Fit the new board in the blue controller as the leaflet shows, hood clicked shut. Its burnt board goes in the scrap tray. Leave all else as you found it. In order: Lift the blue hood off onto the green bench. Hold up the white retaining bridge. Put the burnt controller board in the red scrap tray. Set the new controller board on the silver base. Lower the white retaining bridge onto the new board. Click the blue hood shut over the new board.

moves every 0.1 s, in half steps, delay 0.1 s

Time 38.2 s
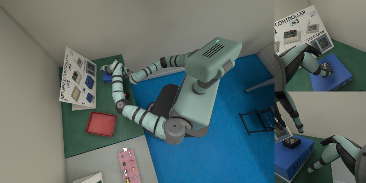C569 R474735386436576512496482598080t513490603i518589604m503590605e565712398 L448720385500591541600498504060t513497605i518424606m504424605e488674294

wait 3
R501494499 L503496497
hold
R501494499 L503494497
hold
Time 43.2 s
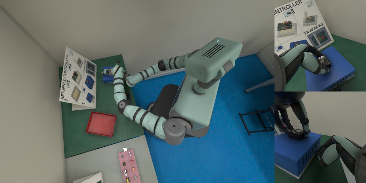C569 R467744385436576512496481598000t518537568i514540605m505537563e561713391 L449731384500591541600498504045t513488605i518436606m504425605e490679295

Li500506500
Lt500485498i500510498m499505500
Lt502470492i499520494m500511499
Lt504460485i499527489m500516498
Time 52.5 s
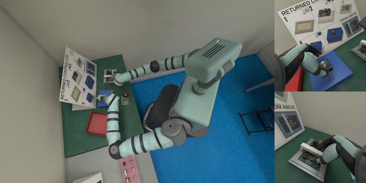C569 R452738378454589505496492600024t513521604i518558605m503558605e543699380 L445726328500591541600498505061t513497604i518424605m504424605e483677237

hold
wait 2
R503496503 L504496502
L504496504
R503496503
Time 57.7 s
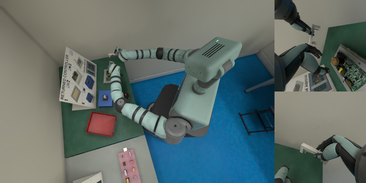C569 R462718420455589512499486599009t512530605i518552607m502551608e554696407 L451728390453588506500506400045t513490604i518432605m504432605e487672295

L503496497
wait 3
R502496496 L502496496
R500496494 L502496493
hold
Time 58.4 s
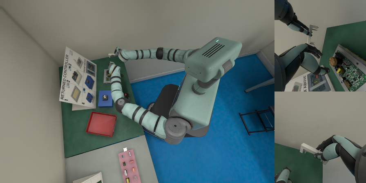C569 R462718420455589512499486599009t512530605i518552607m502551608e554696407 L451728390453588506499506400045t513490605i518432605m504432605e487672295

hold
hold
L503510497
L503524497
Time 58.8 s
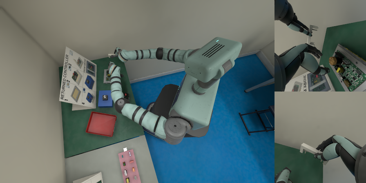C569 R462718420455589512499486599009t512530605i518552607m502551608e554696407 L451728389453588506499506400045t513490604i518432605m504432605e487672295

L503532497
L503532497
L503526497
L503520497
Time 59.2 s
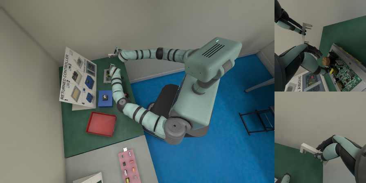C569 R462718420455589512499486599009t512530605i518552607m502551608e554696407 L451736390453588506499506400045t513490604i518432605m504432605e490676297

L503510497
hold
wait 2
Lt502487500i500507500m499506501
Li501505501m499505502
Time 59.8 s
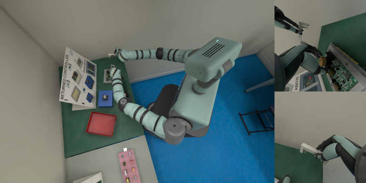C569 R462718420455589512499486599009t512530605i518552607m502551608e554696407 L451738390453588506499506400045t513489605i518432605m504432605e491677297

Lt501488500i501505501m499505501
Lt501492500i500506500m500507500
Lt501490499i500507500m500507500
Lt501486497i499507499m500507499
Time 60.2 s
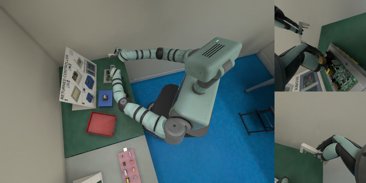C569 R462718420455589512499486599009t512530605i518552607m502551608e554696407 L451738390453588506499506400025t514478605i518440606m503440606e491677297

Lt501485497i499507499m500507499
Lt501485496i499508499m501508498
Lt501485496
Lt500485497
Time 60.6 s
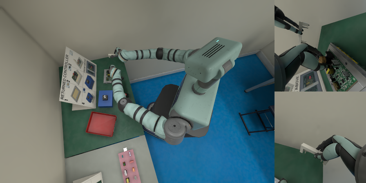C569 R462718420455589512499486599009t512530605i518552607m502551608e554696407 L451738389453588506499506400021t514476605i518441606m503444606e491677297

hold
Lt499486496
L503496497
L503486497
L503470497
L503454497
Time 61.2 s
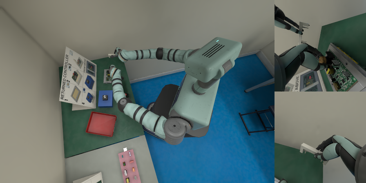C569 R462718420455589512499486599009t512530605i518552607m502551608e554696407 L451736390453588506499506400021t513476605i518441607m503444607e490676296

L502444490
L500438470e470464465
L495440445e462462439
L490452419e462470418
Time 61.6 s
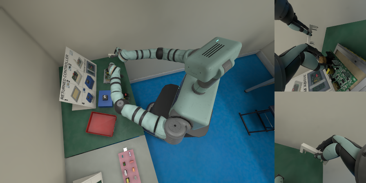C569 R462718420455589512499486599009t512530605i518552607m502551608e554696407 L450725386453588506499506400021t513476605i518441607m503444607e483669288

L489464401
L491474391
L492478389
L494484388
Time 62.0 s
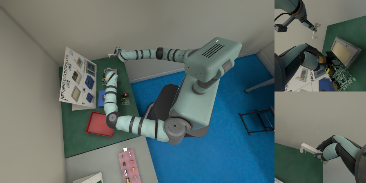C569 R462718420455589512499486599009t512530605i518552607m502551608e554696407 L447718365452588506499507400021t513476605i518441607m503444607e477664264

L497490388
L499492388
L499494388
L501498387
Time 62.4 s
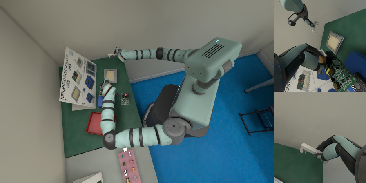C569 R462718420455589512499486599009t512530605i518552607m502551608e554696407 L446716340452588506499507400021t513476605i518441607m503444607e478661241

L504500387
L505502388e534466416
L505506388
L509508390
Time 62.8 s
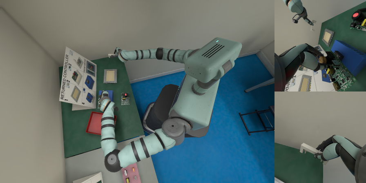C569 R462718419455589512499486599009t512530605i518552607m502551608e554696407 L446716316453588506499507400021t513476605i518441607m503444607e486654221

L511512391
L512518393
L513524400
L512528425
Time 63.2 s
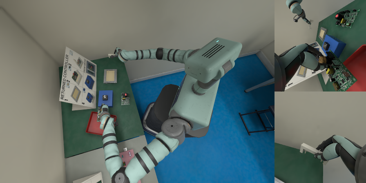C569 R462718419455589512499486599009t512530605i518552607m502551608e554696407 L448720292453588506499507400021t513476605i518441607m503444607e497648207

L509534454
L505546479
L504556496
L503554500
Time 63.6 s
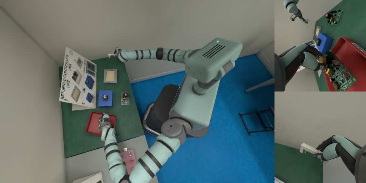C569 R462718419455589512499486599009t512530605i518552607m502551608e554696407 L448730284453588506499507400021t513476605i518441607m503444607e498652205

L503546500
L506534500
L506524500
L504510502
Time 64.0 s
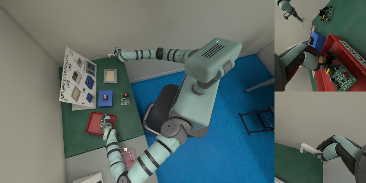C569 R462718419455589512499486599009t512530605i518552607m502551608e554696407 L449740283453588506499506400021t513476605i518441607m503444607e497660206

hold
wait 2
L503498500t499498499i500504499m500503499
Lt500499500i500501500m500501500
Lt500501500i500499500m500499500
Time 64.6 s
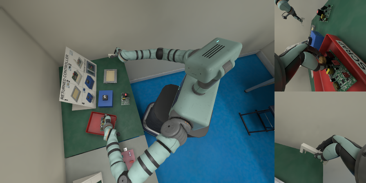C569 R462718419455589512499486599009t512530605i518552607m502551608e554696407 L449741283453588506499506400023t513478606i518441607m503444607e497660206

L501496501t500501500i500498500m500498500
L501484501t500501500i500497500m500497500
L503468500t500502500i500497500m500497500
L504458502t500507499i500494499m500493499
L506458503t500511499i500491499m500489499
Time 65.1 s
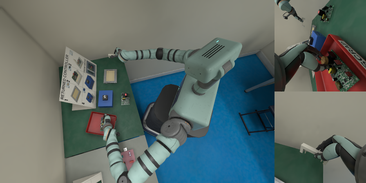C569 R462718419455589512499486599009t512530605i518552607m502551608e554696407 L448737283453588506499506400028t513480606i518438607m503440607e498656205

L512472516i500494499m500492499
L520488530
L534496553501500501500t500502500
L546496572503498500500i500501500
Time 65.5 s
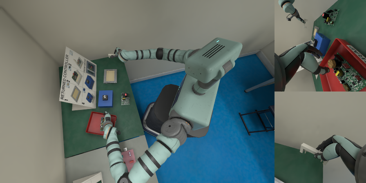C569 R462718419455589512499486599009t512530605i518552607m502551608e554696407 L451732288453588506499506400045t513489605i518431606m503431606e497658206

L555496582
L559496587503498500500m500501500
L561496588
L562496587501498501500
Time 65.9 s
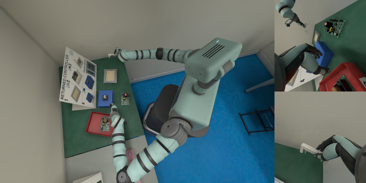C569 R462718419455589512499486599009t512530605i518552607m502551608e554696407 L463732306453588507501508400045t513490605i518432606m503432606e494673213

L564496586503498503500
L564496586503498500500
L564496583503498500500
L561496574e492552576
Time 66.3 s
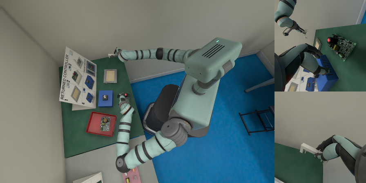C569 R462718419455589512499486599009t512530605i518552607m502551608e554696407 L477732325453588507503510401045t513490605i518432606m503432606e491689228

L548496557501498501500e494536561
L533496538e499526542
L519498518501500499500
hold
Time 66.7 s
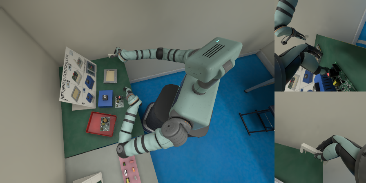C569 R462718420455589512499486599009t512530605i518552607m502551608e554696407 L486732336452588507504511401045t513490605i518432606m503432606e491695238

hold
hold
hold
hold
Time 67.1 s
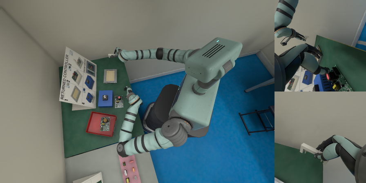C569 R462718420455589512499486599009t512530605i518552607m502551608e554696407 L486732336453588508504511401045t513490605i518432606m503432606e491695238

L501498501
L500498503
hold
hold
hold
